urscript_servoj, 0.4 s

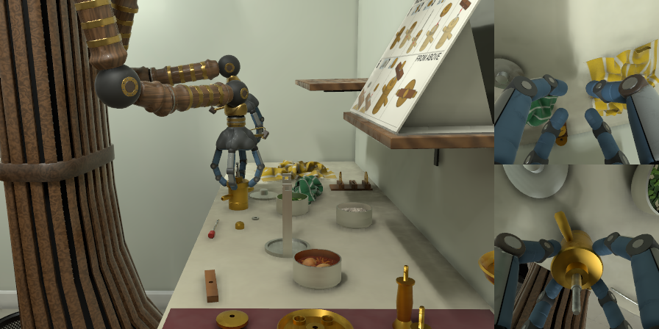R joints -64 8 9 83 -1 -91 152, 368 189 868, 0 0 -100, -12 -99 0, 67, tips 0 -43 178, 44 0 178, 0 44 178, -43 0 178. L joints -20 -30 38 123 10 -82 -55, 379 486 967, 24 20 -95, -72 70 -4, 44, tips 0 32 179, 32 0 179, 0 -31 179, -32 0 179. Torso joints 646. Camera 588 -1237 1209, -13 97 -19, 99 13 -2
servoj([-1.1227, 0.1411, 0.1656, 1.4458, -0.0219, -1.5857, 2.6489]) # right
rq_move(167) # right
set_thumb([0.000, -0.043, 0.178]) # right
set_index([0.044, 0.000, 0.178]) # right
set_middle([0.000, 0.044, 0.178]) # right
set_ring([-0.043, 0.000, 0.178]) # right
servoj([-0.3531, -0.5206, 0.6701, 2.1381, 0.1713, -1.4260, -0.9675]) # left
rq_move(198) # left
set_thumb([0.000, 0.032, 0.179]) # left
set_index([0.032, 0.000, 0.179]) # left
set_middle([0.000, -0.031, 0.179]) # left
set_ring([-0.032, 0.000, 0.179]) # left
set_torso([0.646])

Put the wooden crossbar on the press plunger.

servoj([-1.1254, 0.1413, 0.1680, 1.4482, -0.0224, -1.5896, 2.6959]) # right
rq_move(187) # right
set_thumb([0.000, -0.034, 0.175]) # right
set_index([0.031, -0.001, 0.174]) # right
set_middle([0.001, 0.032, 0.174]) # right
set_ring([-0.030, -0.001, 0.173]) # right
